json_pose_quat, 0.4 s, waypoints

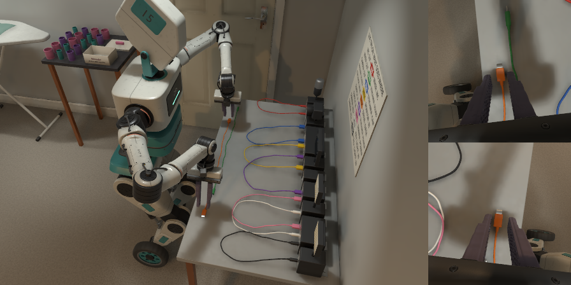R 324 -314 61, -1 -29 -96, -100 3 0, 29. L 328 275 61, -1 30 -96, 100 1 0, 27. Base. Camera 549 -1124 1159, -16 72 -68, 98 19 -2
{"right": {"position": [0.324, -0.314, 0.061], "rotation": [0.107, 0.689, -0.709, 0.101], "gripper": 0.029}, "left": {"position": [0.328, 0.275, 0.061], "rotation": [0.107, -0.694, -0.704, -0.104], "gripper": 0.027}, "base": [0.000, 0.000, 0.000]}

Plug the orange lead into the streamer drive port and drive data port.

{"right": {"position": [0.325, -0.312, 0.052], "rotation": [0.105, 0.690, -0.709, 0.101]}, "left": {"position": [0.328, 0.277, 0.051], "rotation": [0.105, -0.695, -0.703, -0.104]}}
